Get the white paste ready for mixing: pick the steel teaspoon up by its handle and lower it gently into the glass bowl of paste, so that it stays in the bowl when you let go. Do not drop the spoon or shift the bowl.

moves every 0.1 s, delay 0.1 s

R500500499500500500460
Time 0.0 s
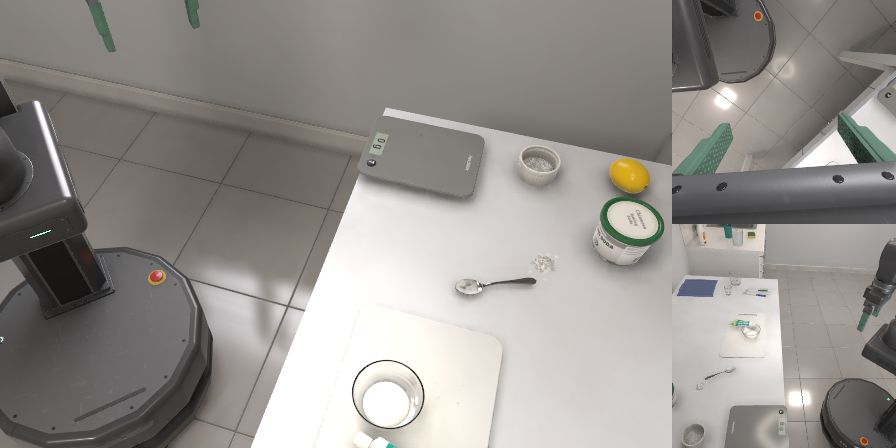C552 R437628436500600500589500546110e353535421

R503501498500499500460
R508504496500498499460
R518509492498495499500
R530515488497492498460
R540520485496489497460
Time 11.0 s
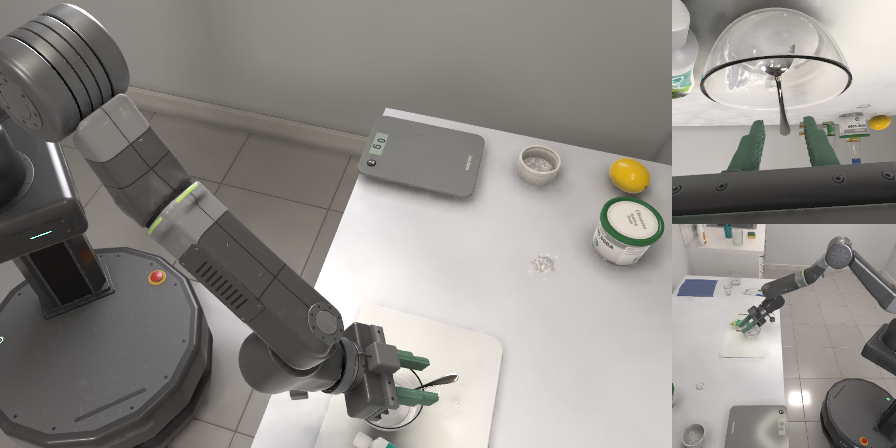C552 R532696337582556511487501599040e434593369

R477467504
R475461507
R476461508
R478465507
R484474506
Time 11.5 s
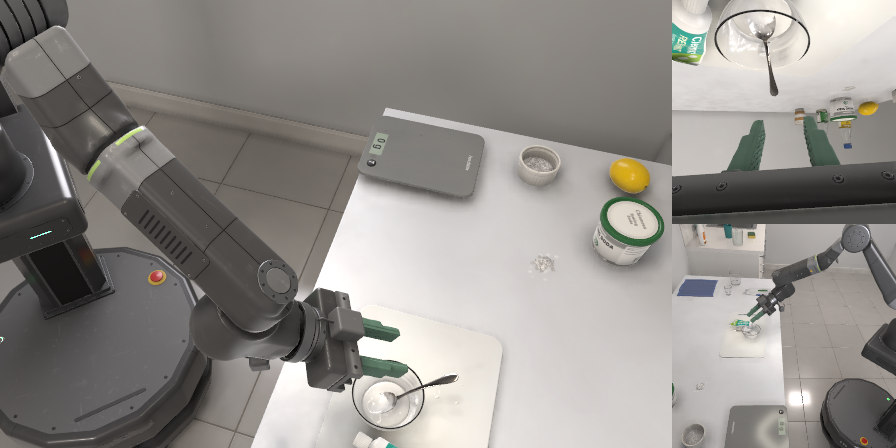C552 R520678339582556510487501599040e423576373

R489483504
R494491502
hold
hold
hold
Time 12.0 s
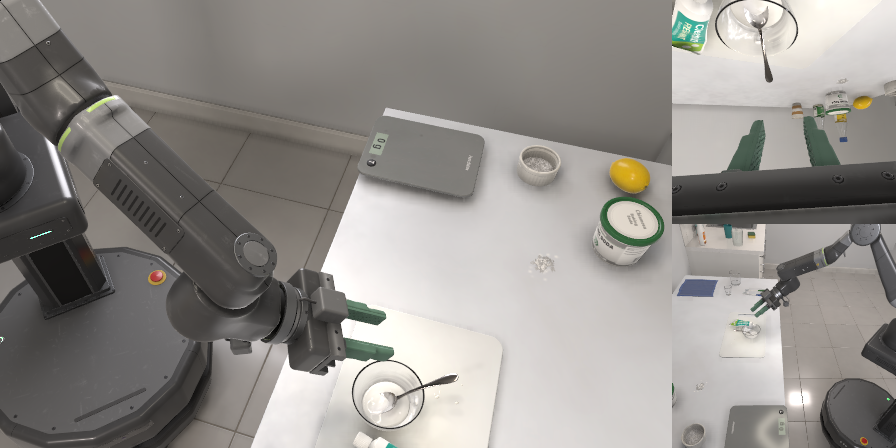C552 R516672341582556511487501599040e418569376

R499499501
hold
hold
hold
hold
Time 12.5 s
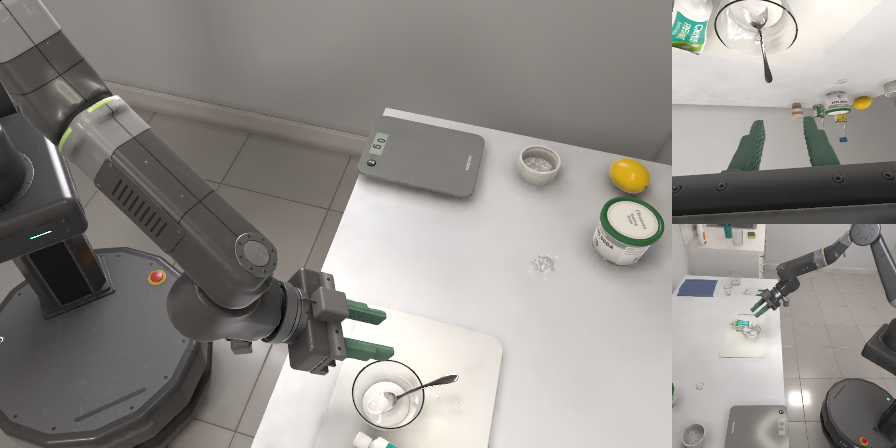C552 R516672341582556511487501599040e418569376

hold
hold
hold
hold
hold
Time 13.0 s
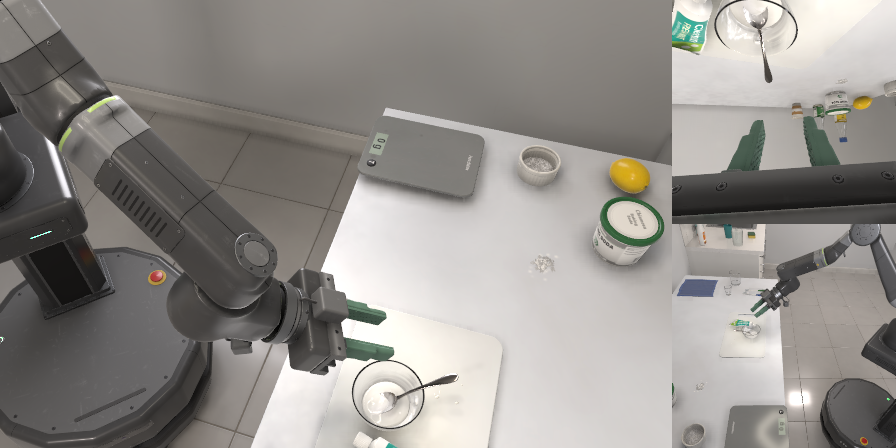C552 R516672341582556511487501599040e418569376

hold
hold
hold
hold
hold
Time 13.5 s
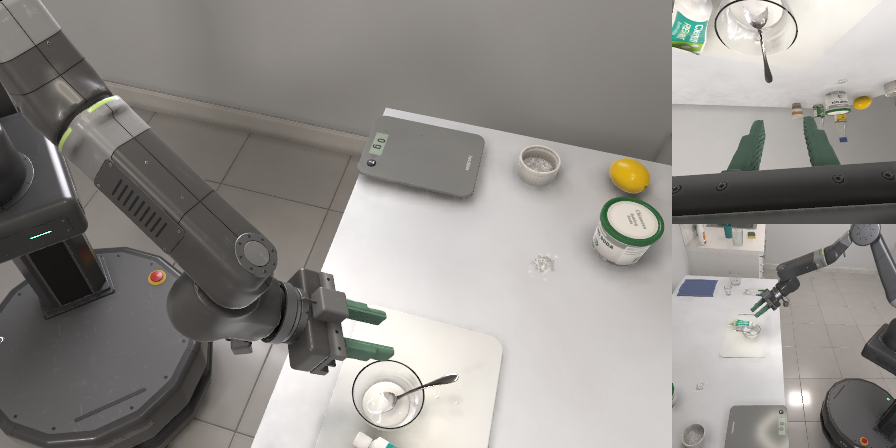C552 R516672341582556511487501599040e418569376

done
